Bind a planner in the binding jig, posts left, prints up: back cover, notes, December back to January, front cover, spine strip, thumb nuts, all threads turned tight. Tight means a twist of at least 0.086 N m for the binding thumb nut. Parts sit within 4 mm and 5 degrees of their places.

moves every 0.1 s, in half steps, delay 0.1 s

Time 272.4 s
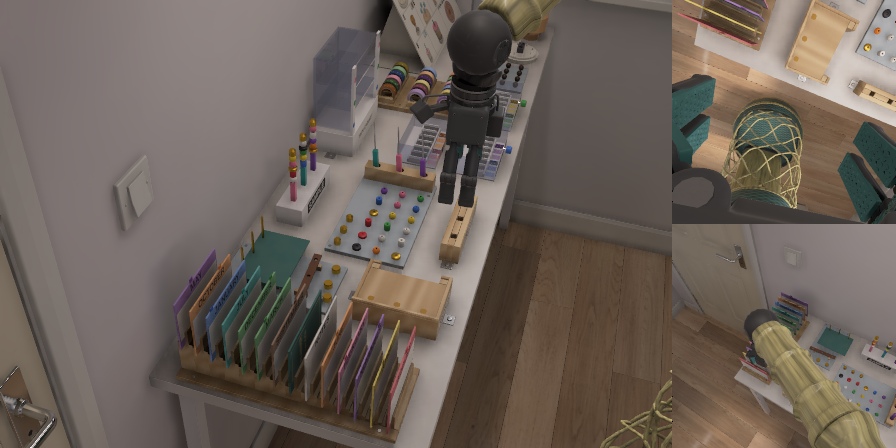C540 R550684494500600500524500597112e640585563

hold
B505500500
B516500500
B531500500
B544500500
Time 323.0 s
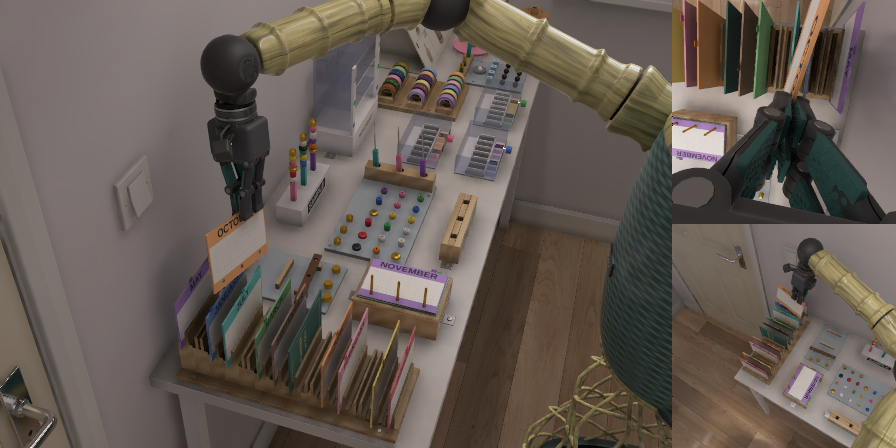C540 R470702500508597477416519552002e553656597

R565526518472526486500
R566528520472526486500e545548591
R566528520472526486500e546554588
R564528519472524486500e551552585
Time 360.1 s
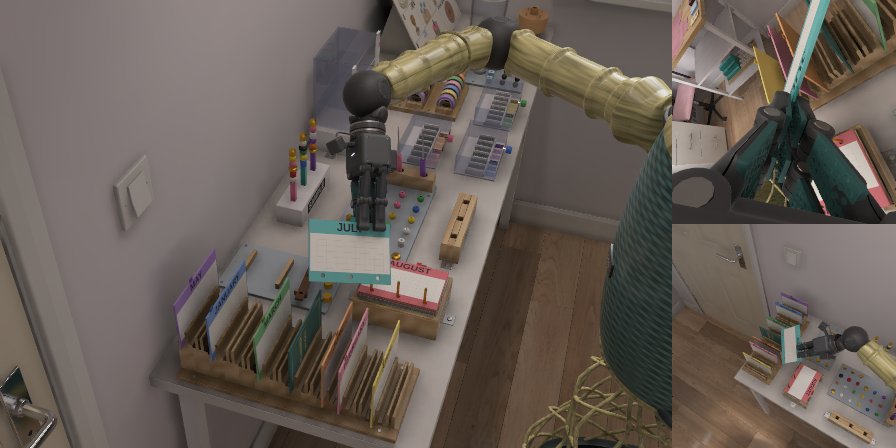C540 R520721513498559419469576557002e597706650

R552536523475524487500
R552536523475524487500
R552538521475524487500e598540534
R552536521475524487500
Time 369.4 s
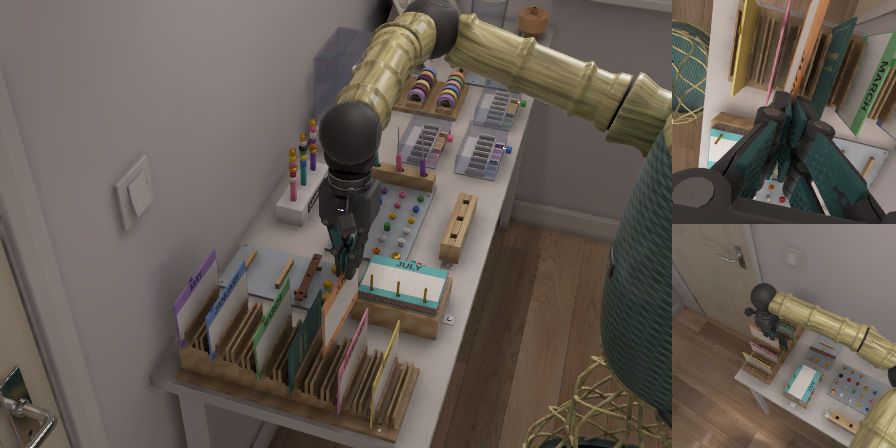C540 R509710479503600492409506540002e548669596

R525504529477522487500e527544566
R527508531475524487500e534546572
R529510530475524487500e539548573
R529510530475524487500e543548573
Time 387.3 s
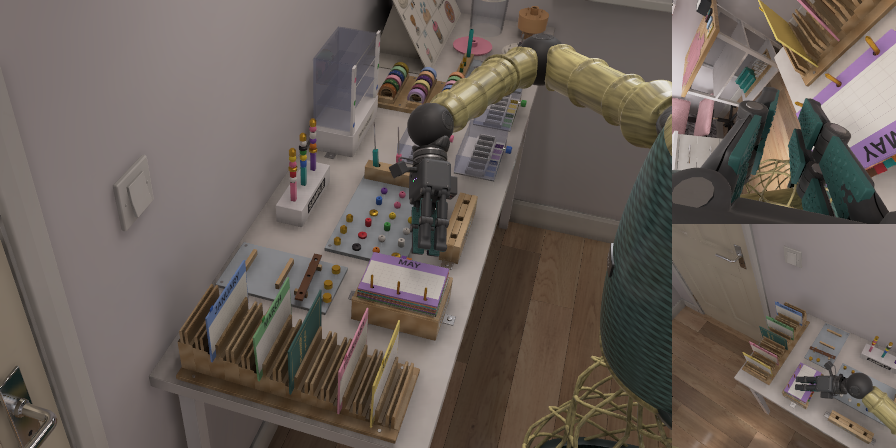C540 R543735513497557418472579555022e616719657

R478494439525476511500
R479494441525476513500
R482494445525476513500e398472445
R481496449525476513500e406474443
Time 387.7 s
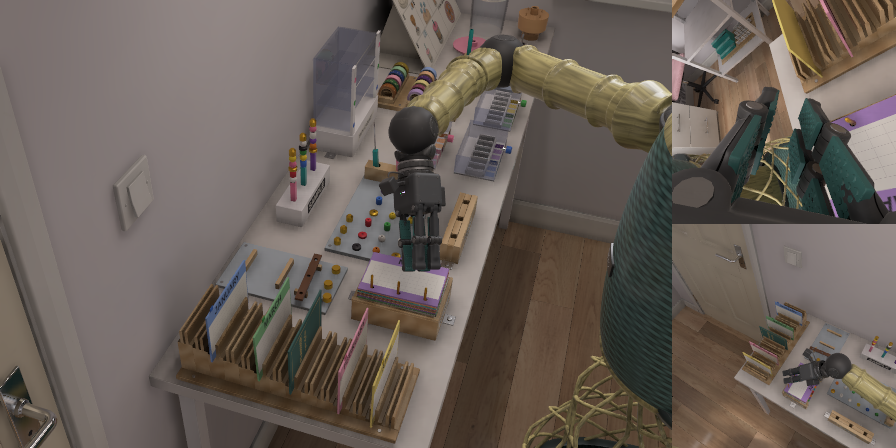C540 R539734501506571430455564562022e592714645

R483498451525476513500e408468436
R481498453525476513500e414462437
R484500456525476513500e423460439
R485500460525476513500e429460438
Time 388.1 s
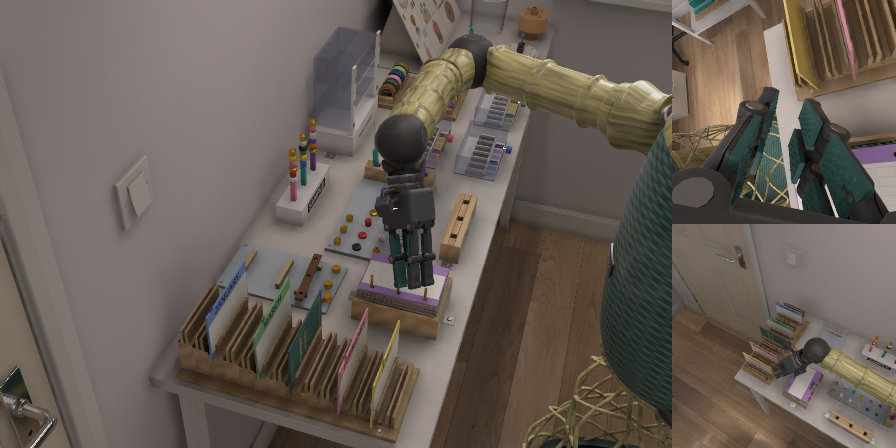C540 R535734491510584446438548562022e573706632

R486502464525476513500e435458437
R486502464525476513500e438458434
R488504464525476513500
R488504464525476513500
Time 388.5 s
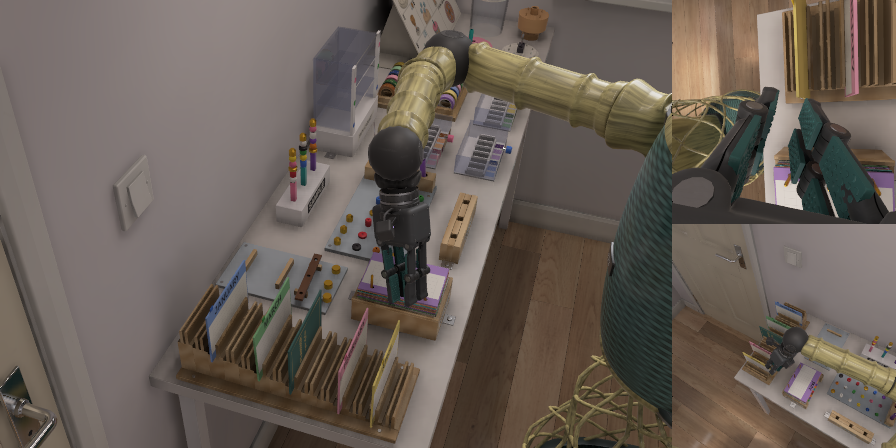C540 R532734483510593465423530557022e560698618

R486502466525476513500
R486502466525476513500e453460428
R486502466525476511500e458462429
R487502468523478511500e462464431
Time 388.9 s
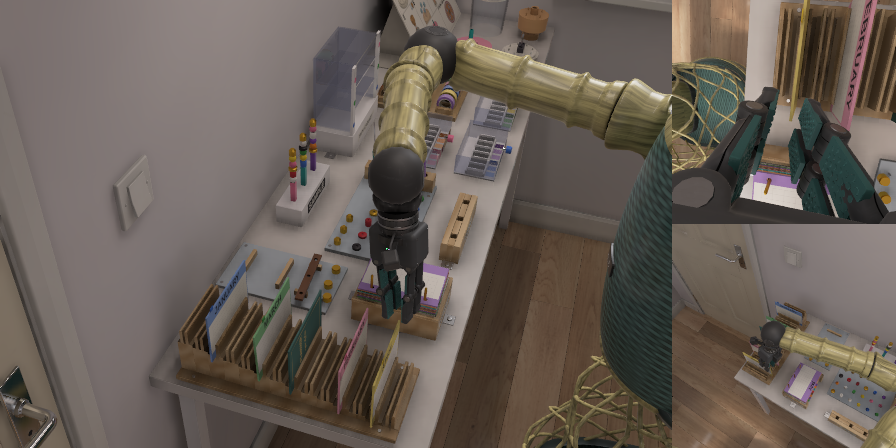C540 R529735476507599484412513546022e549688602

R488502472521480512500
R490502475519482510500
R494502481514488507500
R495500489507492505500
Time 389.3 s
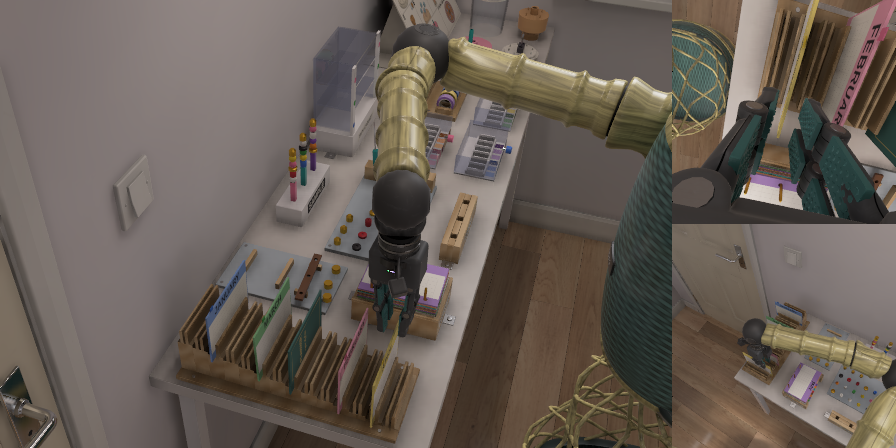C540 R526736470501600499406501535022e544681591

R499500494
hold
R500500500500500500500
hold
hold
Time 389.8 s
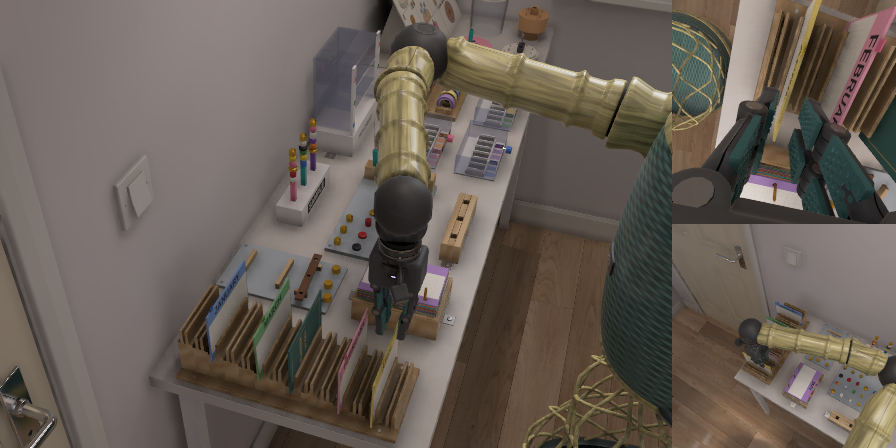C540 R526736470500600500406500533022e543681589

R500512500500500500494e500510498
R500528498e498522498
R500538498502502500500e497522497
R500538500e498516498
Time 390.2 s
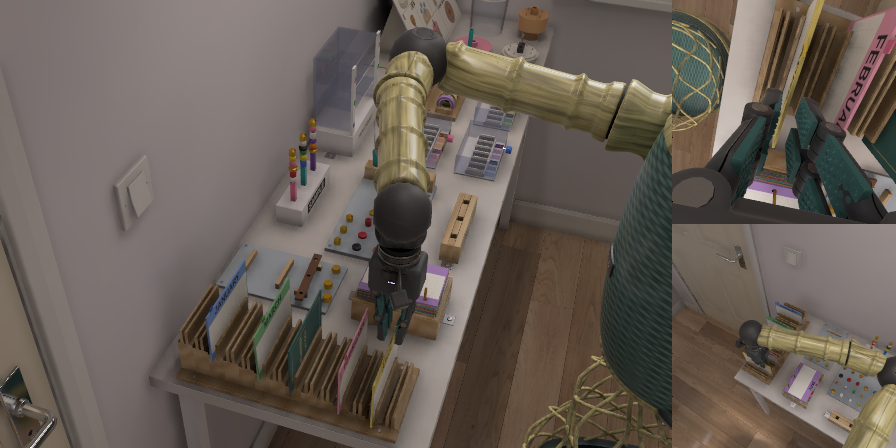C540 R526741470500600500406500534016e543684589

R502528500e498518502
R502514500
R502510500
hold
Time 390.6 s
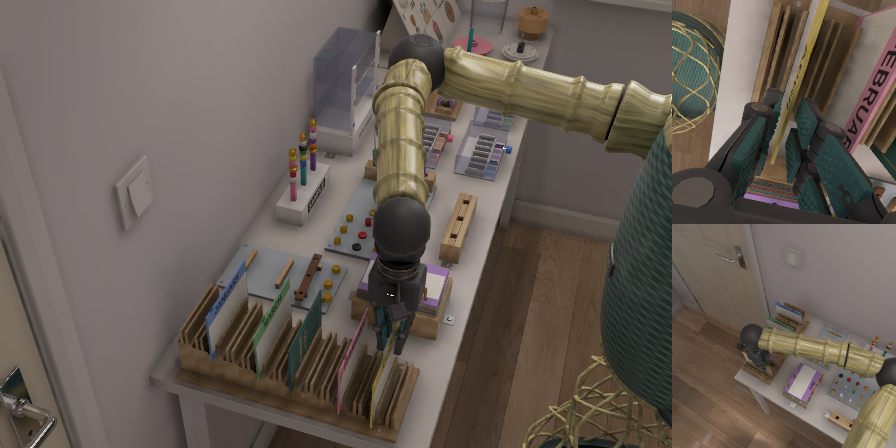C540 R526745470500600500406500534016e543686589

hold
R500498500500500500484
hold
R500500500
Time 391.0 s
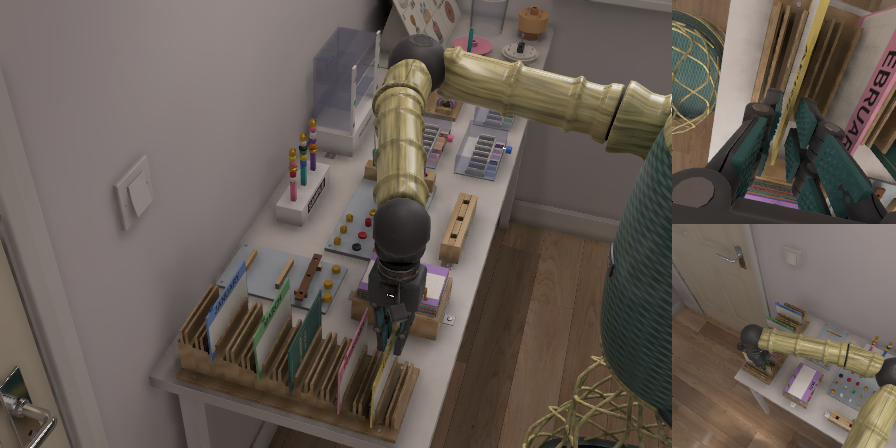C540 R526745470500600500406500534002e543686589

hold
hold
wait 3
R500486500
R500466500
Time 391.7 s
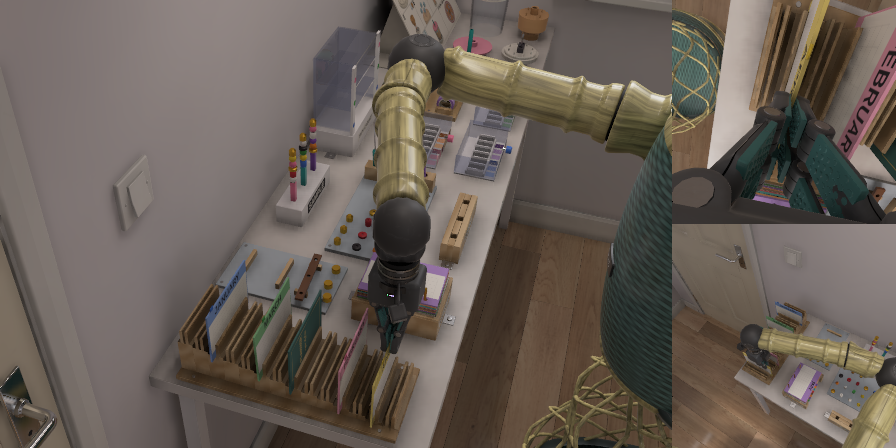C540 R526744470500600500406500534002e543685589

R500436500e504466501
R502416500e504462501
R503412503496502499500e508464508
R504422509493506497500e513468520
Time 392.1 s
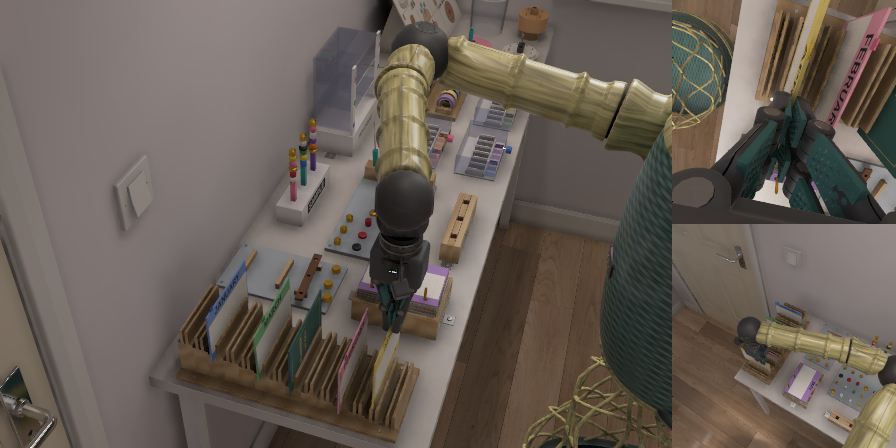C540 R526728470500600499406500534002e544677589

R508448519486514493500
R510472526481518490500
R511490532477522489500
R516498533475524487500e535550574
